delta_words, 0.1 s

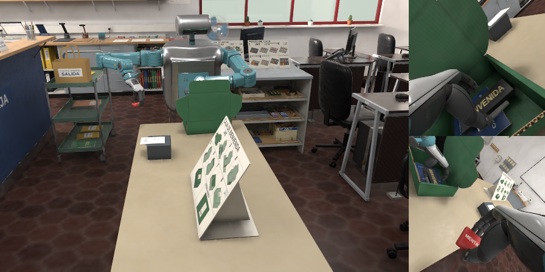R -361 553 1778, 0 100 0, 63 0 -78, 40, tips 15 8 124, 21 63 126, 4 63 126. L -22 666 1806, 0 100 -2, -18 2 98, 67, tips 15 -6 124, 21 -88 125, 4 -87 125. Base. Camera 715, 0 39 92, 100 0 0

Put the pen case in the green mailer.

R right 0 close 15t501514499i500492497m499495498 L left 1 up 30 away 4 tipaway 0 close 1t500500500i500500500m500500500
